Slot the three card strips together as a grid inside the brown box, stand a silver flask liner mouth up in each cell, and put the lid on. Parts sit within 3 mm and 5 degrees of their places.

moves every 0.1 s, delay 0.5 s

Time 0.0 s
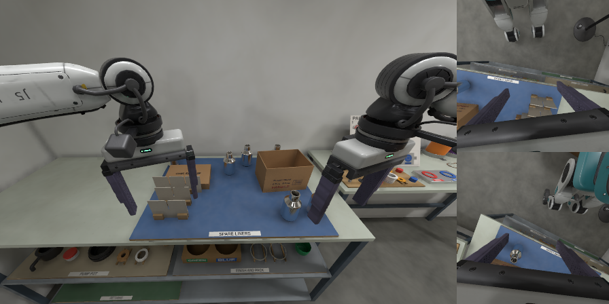C532 R560572308500600500406500466128e626523276 L461573314500600500406500466128e404510264 E480532

hold
B500500496
B500500484
B500500469
B500500455
R501500499 L502500500 B500500444
R501500499 B500500436
B500500432
B500500431
R500500500 B500500434
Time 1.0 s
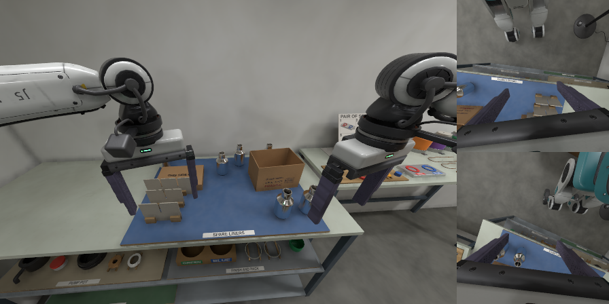C532 R560572308500600500406500466128e625523278 L461573314500600500406500466128e404510262 E480532

B500500440
B500500450
B500500463
L499500500 B500500477
R499500501 B501500491
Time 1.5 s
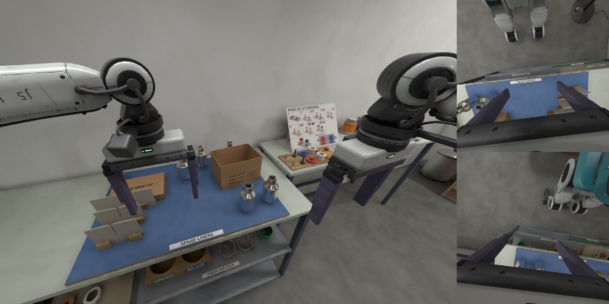C532 R561572307500600500406500466128e625524279 L461574314500600500406500466128e403510262 E480532

L498500500 B509500499
B522500501
B537500500
B548500499
B555500498
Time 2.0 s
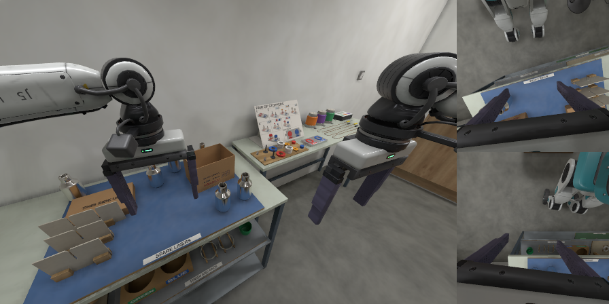C532 R560572308500600500406500466128e626524276 L461573314500600500406500466128e404510264 E480532

R499500500 B557500498
B556500499
B550500499
B540500499
B527500499
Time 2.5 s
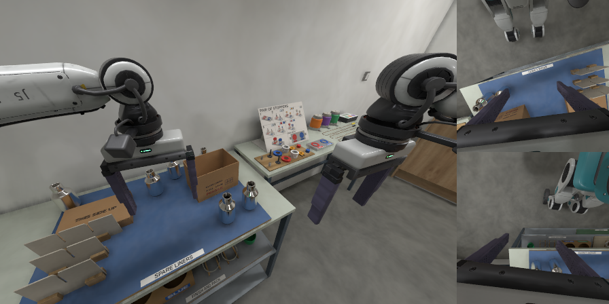C532 R560572308500600500406500466128e627524273 L461573314500600500406500466128e405510261 E480532

B513500500
hold
hold
hold
hold
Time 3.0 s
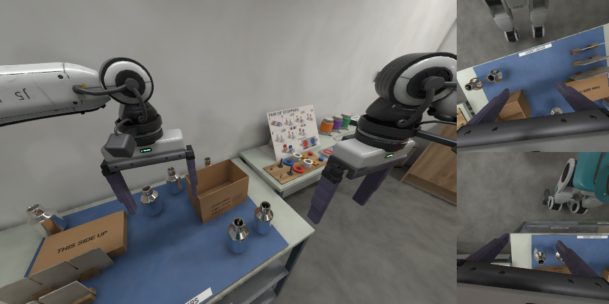C532 R560572307500600500406500466128e627523274 L461574314500600500406500466128e405510262 E480532

hold
hold
hold
E512506
E539518
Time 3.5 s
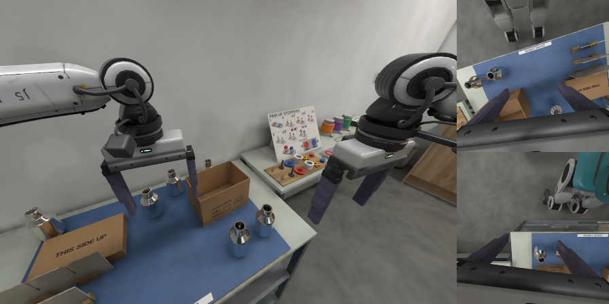C532 R560572308500600500406500466128e626523276 L461573314500600500406500466128e404510264 E480532

E570532
E591542
E593543
E573534
hold
hold
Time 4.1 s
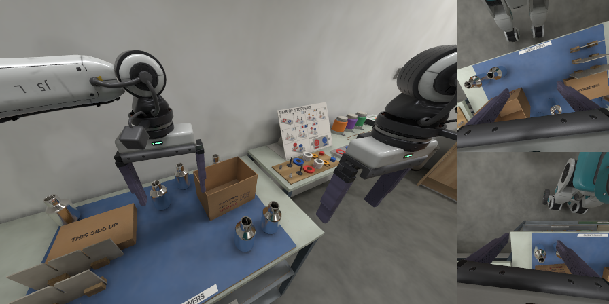C534 R567571302500600500403500475128e630522265 L469573317500600500403500475128e408509273 E486534

hold
hold
hold
hold
hold
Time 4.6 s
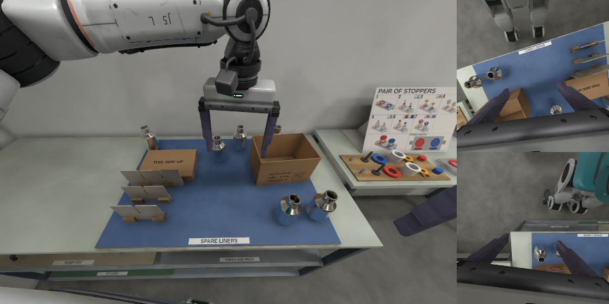C544 R590568272500600500401500514128e633519214 L505569324500600500401500514128e432506307 E508545

R509507500501504502500 L493503499500495500460
R519515501501508505500 L484506497500490500460
R527522502502512507500 L478509496500486500460
R533526502503515507500e496573492 L473512495500483500500
R533527502502516508500e491559487 L470512494500482500500
R532526501501517509460e490536481 L469512494499482500460
R527523502500516509460e492518481 L470512495499481500460
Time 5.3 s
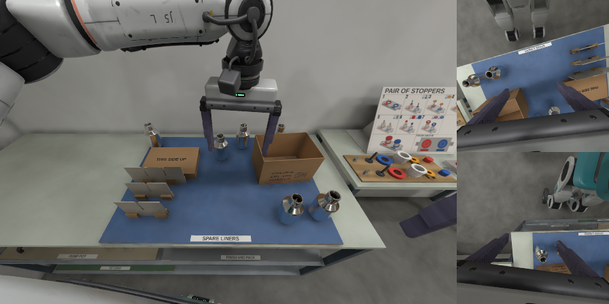C545 R593570271498600501402498520128e634522211 L504570324500600500401500510128e431506307 E509545

R522520503498515510460e496504485 L470512495500481501460
R515515504497515510500 L470512495500482501460
R507511505496514511460 L470513494499482500460
R499506505495512512460 L470512494499482500468
R493502505493511513460 L470512495500482501500e473504486
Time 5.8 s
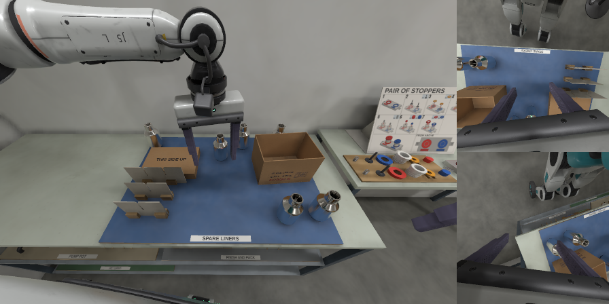C545 R610583272481598507414480546128e632554204 L488576321501600500403501477088e416507305 E509545

R489500506492510514460 L470512495500481501500e475504485
R487498506492509514470 L470512494500481500500e473507483
R485497506493509514500 L470513494500482500500e473509482
R485496506493509514500 L470512495500482500500
R486497506492509514500 L470512495499481501500
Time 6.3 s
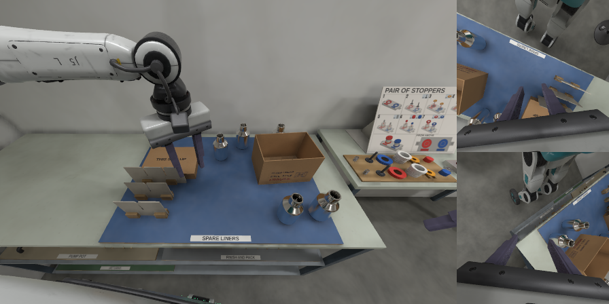C545 R614590275461592507435468568071e630556200 L471583318500600500417500444048e400511299 E509545

R486497507492509514500 L470512495499481501500
R486496507492509514500 L470513494500482500500
R486496507492509514500 L470512494500482500500
R486496507493510514500 L470512494500482501500
R486496507492510514500 L470512495500482501500
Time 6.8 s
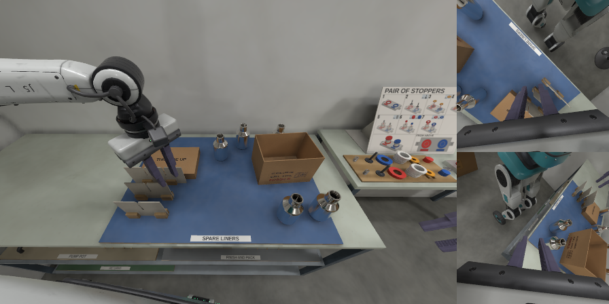C545 R606589278438579502458464583030e632550204 L455590315501600500442501418031e385515289 E509545

R487496507492509514500 L470512495500481501500
R487496508492509514500e501494502 L471513495500482500500
R487496508492509514500e501495502 L479515496500487500500
R488496508492509514500e500499500 L487515497500492501500
R488496508492509514500e499504498 L494509499
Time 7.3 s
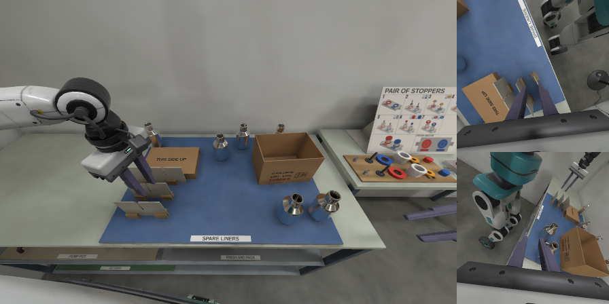C545 R598587282420560504483470594030e633546206 L438597312500600500474500403031e373523276 E509545

R488496508493510515500e499505497
R488495508493510515500e499506497 L500500500500500500500
R488496509492509514500e498510496
R488496509492509514500 L500500501
R489496509492509514500
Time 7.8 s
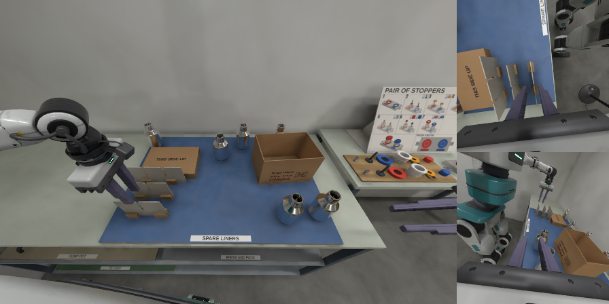C545 R591584286408537512506484599030e634544207 L426604309500600500499500400031e366530265 E509545

R490496509492509514500
R490496509492509514500
R489496509492509514500
R490496509492510514500
R491496509492510514500
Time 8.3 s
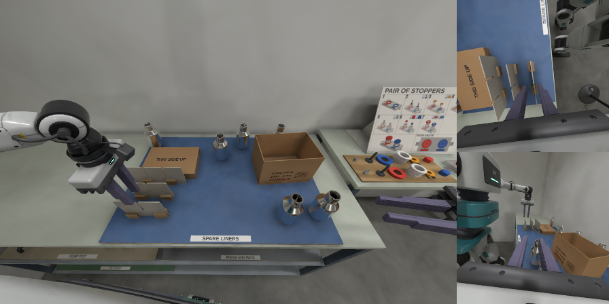C545 R585582291404514525526504597030e633548205 L426605310500600500500500400031e366530265 E509545

R491497509493509514500
R491497509493509514500
R491497509492509514500
R493498507493507511500
R495499505496505507500
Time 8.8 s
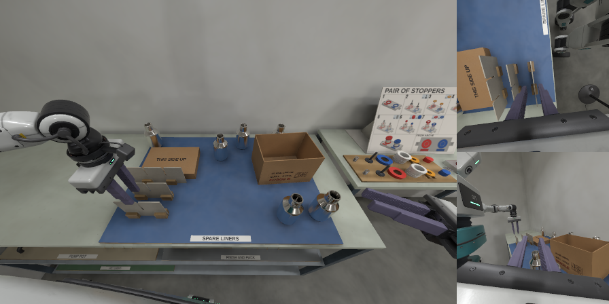C545 R579580296409493541538528588030e630556199 L426605310500600500499500400031e366530265 E509545

R498499502498503504500
hold
R500500500
hold
L500501500
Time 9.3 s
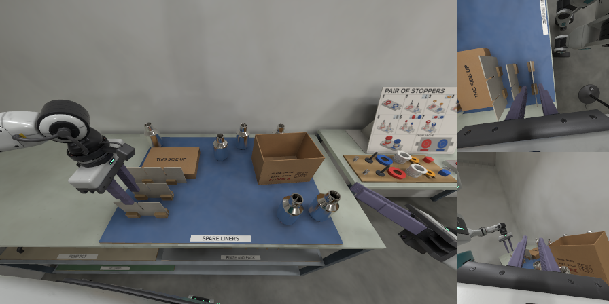C545 R574578300420479556541549577030e625564193 L426605310500600500499500400031e366530265 E509545

L500508500
L500516499
L500521499
L500523500
L500521500
L500516500
L500509500500500499500
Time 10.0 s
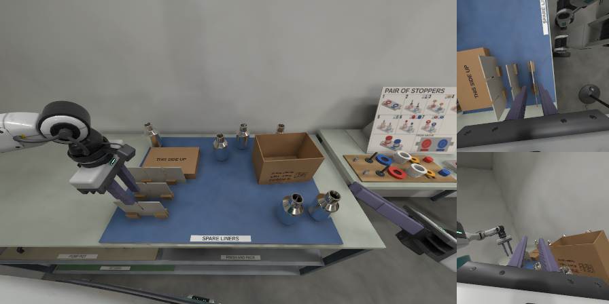C545 R574578301422478558542550576030e624565192 L426606310500600500499500400031e366531265 E509545

hold
L500500500500500500500
L500499500500500500470
hold
hold
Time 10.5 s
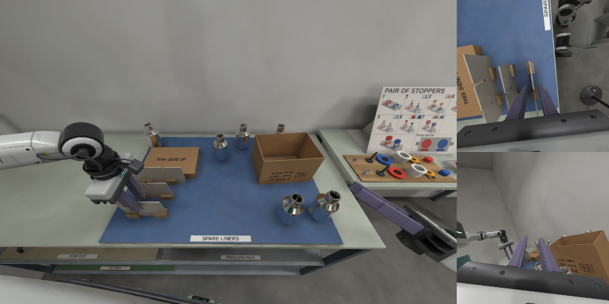C545 R574578301422478558542550576030e625565192 L426617309500600500499500400031e367532267 E509545

hold
hold
hold
hold
hold
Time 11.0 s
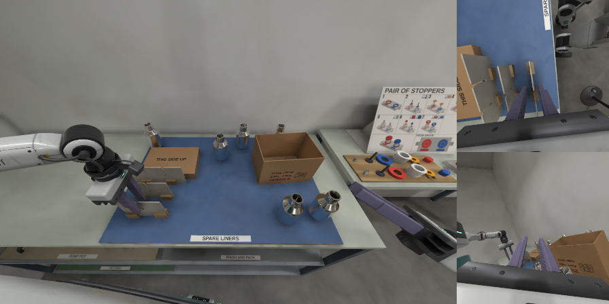C545 R574578301422478558542550576030e625565192 L426618309500600500499500400031e367533266 E509545

L500488500
L500474500e499492495
Re502497501 L503462500499500499500
L508454500498500498500
L521456501496500494500
L535463502494500490500
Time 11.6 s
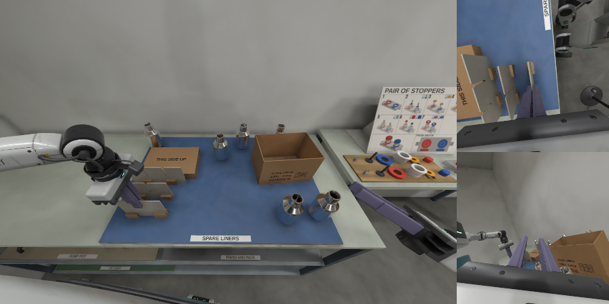C545 R574578301422478558542550576030e625565192 L426618309500600500499500400002e367533266 E509545

L544473503492500487500
L549480503491500485500
L551483503491500484500
L552483503491500483500
L551483503492499483500e515495520
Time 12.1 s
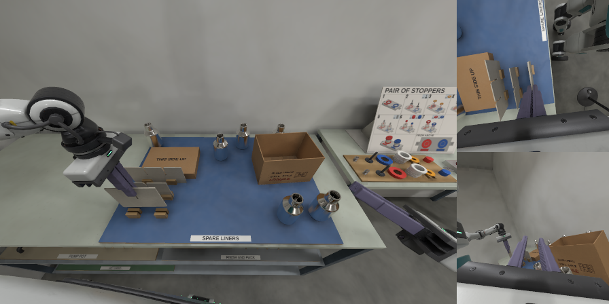C545 R574578301422478558542550576030e625564192 L431597310505600497499497400002e367527266 E509545

L550483504492499484500e516496520
L550482504491499484500e518498521
L551482504491499484500
L550483504492499484500
L549484503492500484500
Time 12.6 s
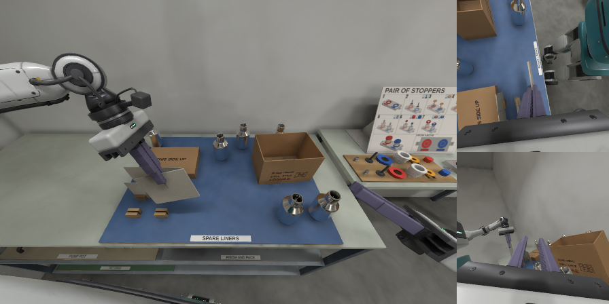C545 R574578301422478558542550576030e625564192 L457585311532593481496481402002e375522279 E509545

L549486504491500483500
L550488504491499483500
L549490504492499484500e522517518
L548493504492499484500e525519518
L548496505491499484500
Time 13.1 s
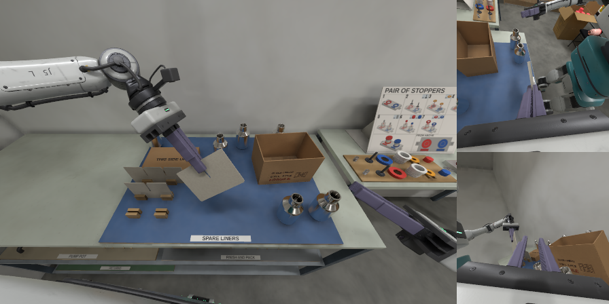C545 R574578301422478558542550576030e625564192 L485575313557575467490467406002e386522291 E509545

L548498505491499484500
L548499505492499484500
L548500505492499484500
L547500505491499485500
L545500505491499486500
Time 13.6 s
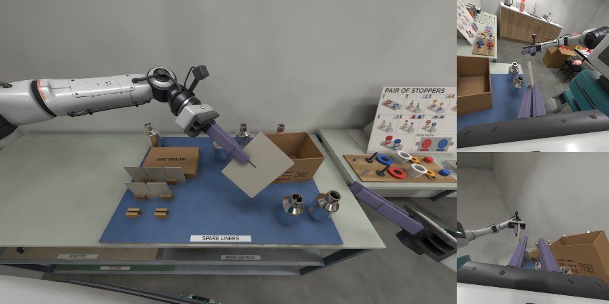C545 R574578301422478558542550576030e625564192 L513569315576548456478456413002e399531303 E509545

L536500504494499488500
L524500502496499491500e523516499
L512500501
L503501500499499499500
L500500500
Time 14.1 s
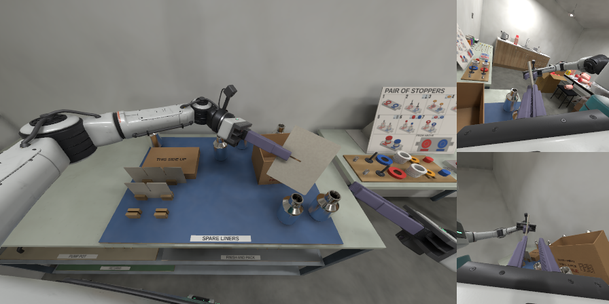C545 R574578301422478558542550576030e625564192 L540568318586515451464450421002e419550310 E509545

hold
hold
hold
R492497505
R484495511
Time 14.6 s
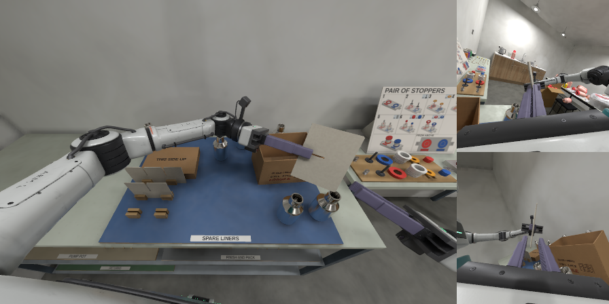C545 R574578301422478558542550576030e625564192 L551568319588500452458450424002e431558310 E509545

R480494515
R479493516
R481494514
R486496511
R492498506
hold
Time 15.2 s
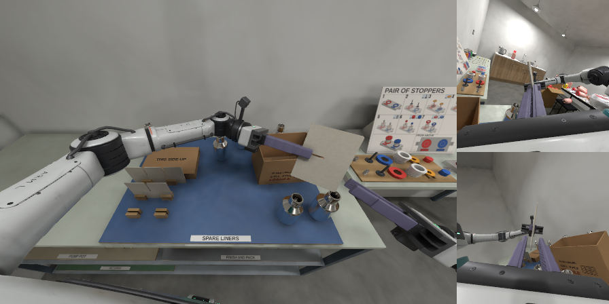C545 R570577303422478558542550576030e625565194 L551568319588500452458450424002e430558310 E509545

hold
R501500500500500500470
hold
R500500500
hold
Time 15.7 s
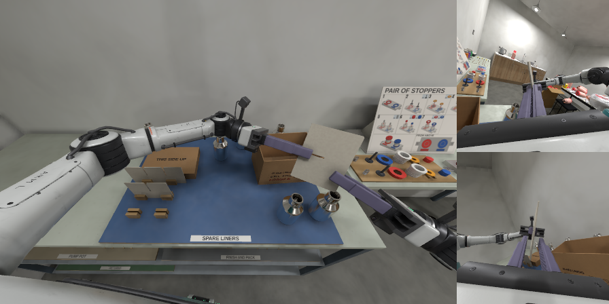C545 R562574310422477558542550576030e625569199 L551568319588500452458450424002e430558310 E509545

hold
hold
hold
hold
L500500500500501500528
hold
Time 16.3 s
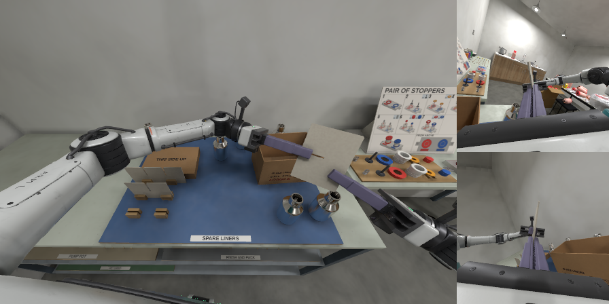C545 R562574310422478558542550576002e625569199 L551568319588500452458450424002e430558310 E509545

L500500500500500500500
hold
hold
hold
hold
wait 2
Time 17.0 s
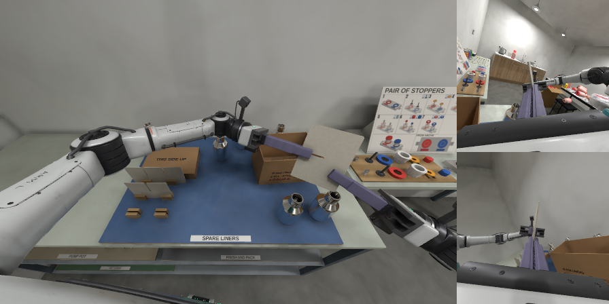C545 R562574310422477558542550576002e625569199 L551568319588500452458450424002e430558310 E509545

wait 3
L494500503
L483500509
R504497501499500498500 L470501514501500501500
R512492504496501495500 L459504517502500502500
R521487506494502492500 L453507515504499505500
R527481508492501489500 L451511511506498508500
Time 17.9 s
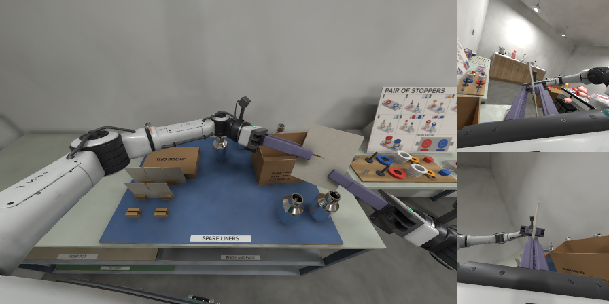C545 R562574310422478558542550576002e625569199 L551568319588500452458450424030e431558310 E509545

R530477510491501487500e509465499 L451513507508498509500e462483492
R532477511491502487500 L450514506508498509500e464482490
R536477510490503487500 L449514507509499510500
R536476510490503487500 L449514507509499510500
R536475510490503486500 L449514507508498510500
